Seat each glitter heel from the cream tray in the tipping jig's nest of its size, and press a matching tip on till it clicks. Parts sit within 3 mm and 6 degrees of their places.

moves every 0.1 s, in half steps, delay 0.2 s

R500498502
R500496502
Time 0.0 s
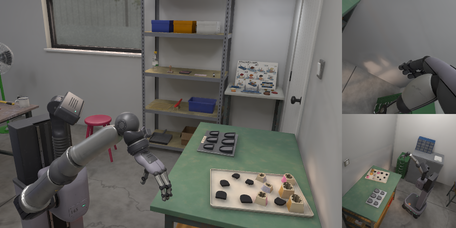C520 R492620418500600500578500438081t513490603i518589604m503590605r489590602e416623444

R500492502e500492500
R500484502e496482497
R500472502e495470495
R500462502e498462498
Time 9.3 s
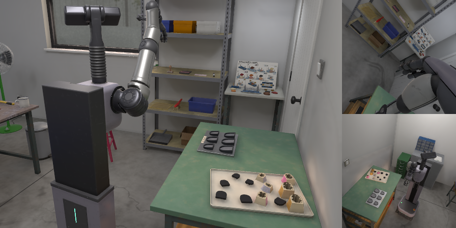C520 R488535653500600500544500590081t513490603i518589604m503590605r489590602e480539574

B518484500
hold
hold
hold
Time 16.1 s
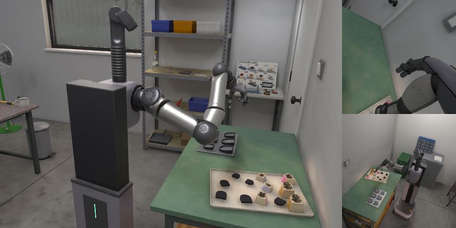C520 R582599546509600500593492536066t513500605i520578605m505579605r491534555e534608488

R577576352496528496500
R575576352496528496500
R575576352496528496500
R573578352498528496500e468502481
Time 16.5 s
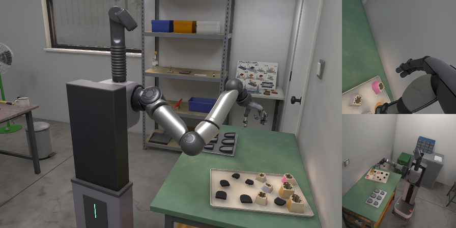C520 R595611521510599497597491521066t513500605i520578605m505579605r491534555e521615480

R573578352498528496500e476478476
R571578352496528496500e485454471
R571576354496528496500e500442476
R569574355496526496500e519446490
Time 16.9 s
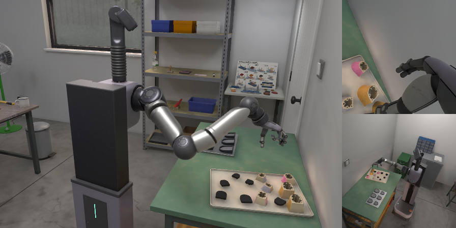C520 R606622500511599494599489507066t513500605i520578605m505579605r491534555e515616476

R563570371498524496500e532450501
R556564388498522496500e541466514
R541550417498516498500
R529534444498512498500
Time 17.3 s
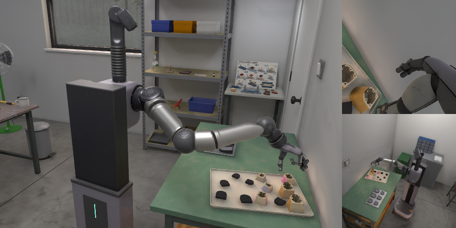C520 R617635475511599491599488492066t513500605i520578605m505579605r491534555e516607473

R516518473
hold
hold
R500498504
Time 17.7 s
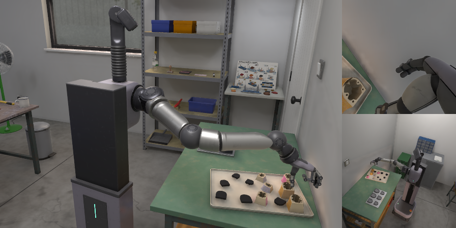C520 R624644461512599489598487483066t513500605i520578605m505579605r491534555e522605476

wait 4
R497496506
hold
R497496506
hold
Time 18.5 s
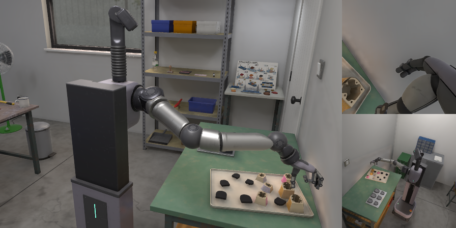C520 R625644460512599489598486483066t513500605i520578605m505579605r491534555e522605476

hold
hold
R495514514
R492532525
R491552533
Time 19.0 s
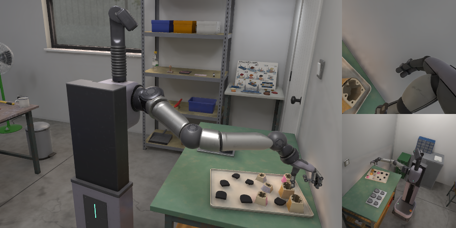C520 R625644460512599489598486483066t513500605i520578605m505579605r491534555e522605476

R491560533
R494546526
R495526516500500498500
R497508508
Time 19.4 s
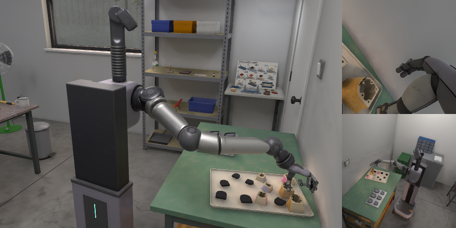C520 R624651464512599489597486482066t513500605i520578605m505579605r491534555e520607476

hold
hold
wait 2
R498498502
R498498500
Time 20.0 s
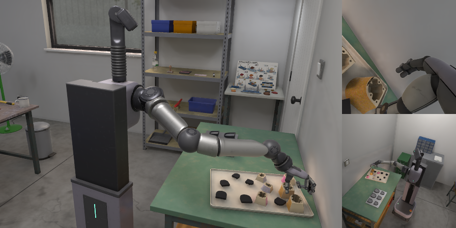C520 R623654466513599489597485482066t513500605i520578605m505579605r491534555e520608476

hold
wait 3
R499526508t500505500i500495500m500495500
R501552512
R501564514m500495500
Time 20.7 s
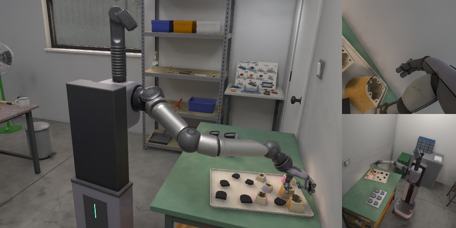C520 R623654466513599489597485482066t513500605i520578605m505579605r491534555e520608476

R501554514t500504500i500495500m500495500e513504509
R499536510t500504500i500495500m500495500e510496505
R499522508t500504500i500495500m500495500e512490503
Rt500504500i500495500m500495500e506494503
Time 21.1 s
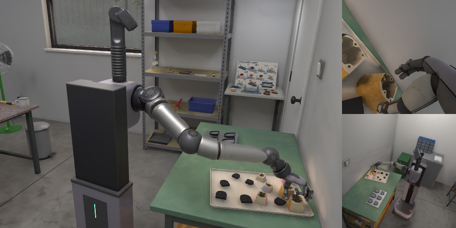C520 R623663467513599489597486482055t513505605i520573605m505573605r491534555e521611478

Rt500504500i500495500m500495500
Rt500504500i500495500m500495500
Rt500501500i501500500m500499500
Rt500508499i500497499m500497499
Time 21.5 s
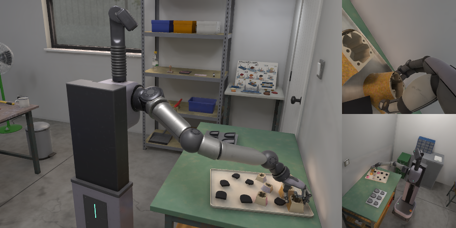C520 R624666468513599489597485482046t513509605i520567605m505567605r491534555e522609478

Rt501517498i499493499m500494498r500500498
Rt501521497i499490499m500491498
Rm500491498r500500497
Rt502521496i499489498m500489497
Rr500500498
R500494502r500500498
R500484502
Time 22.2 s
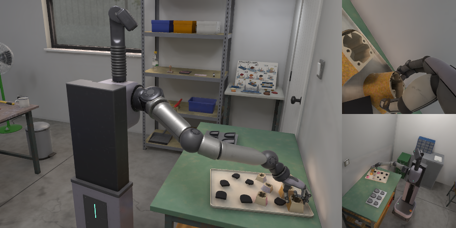C520 R623666468513599489597485482042t513511604i520566605m505566605r491534553e522609478

R500464502r500500498
R498436502
R495416506498500500500r500501498
R492404517498496500500
